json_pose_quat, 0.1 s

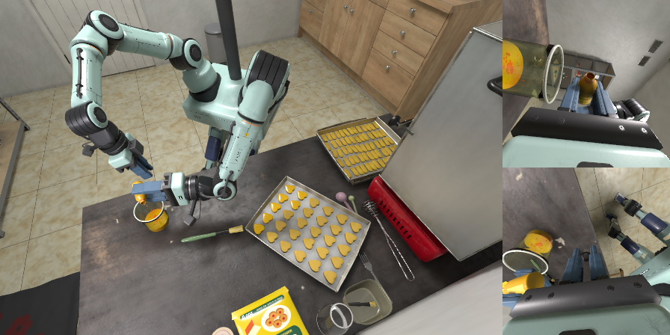R 420 -29 101, -15 22 -96, -82 -57 0, 17. L 502 31 138, 49 -87 2, 2 3 100, 28. Camera 703 454 693, -56 -26 -79, -40 91 -2
{"right": {"position": [0.420, -0.029, 0.101], "rotation": [0.063, -0.879, 0.457, 0.119], "gripper": 0.017}, "left": {"position": [0.502, 0.031, 0.138], "rotation": [0.692, 0.675, 0.189, 0.173], "gripper": 0.028}}

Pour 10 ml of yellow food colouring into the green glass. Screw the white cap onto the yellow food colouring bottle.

{"right": {"gripper": 0.000}, "left": {"gripper": 0.000}}
